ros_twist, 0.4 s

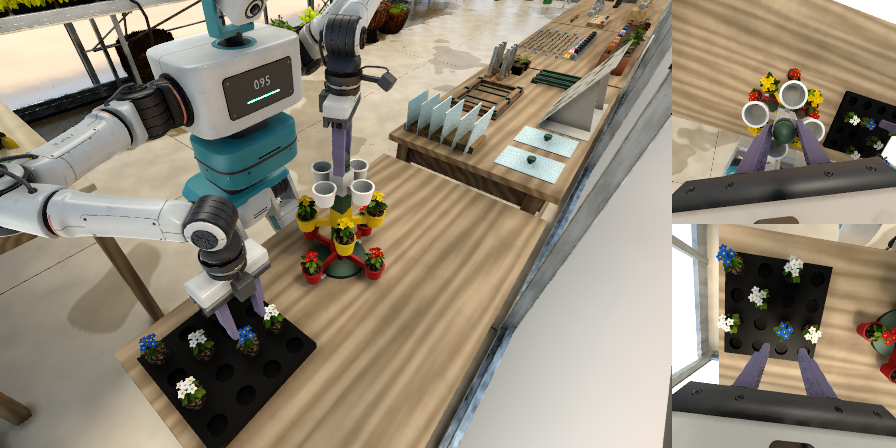R 440 -349 169, 0 0 -100, 1 100 0, 53. L 390 -1 324, -1 0 -100, 43 -90 -1, 46. Base. Camera 787 -501 749, -46 56 -69, 77 64 0

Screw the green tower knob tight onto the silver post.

right_twist: {linear: {x: 0.000, y: 0.000, z: 0.000}, angular: {x: 0.00, y: 0.00, z: 0.00}}
right_gripper: {position: 0.053}
left_twist: {linear: {x: 0.000, y: 0.001, z: 0.000}, angular: {x: 0.00, y: 0.00, z: 2.14}}
left_gripper: {position: 0.045}
cmd_vel: {linear: {x: 0.000, y: 0.000}, angular: {z: 0.000}}
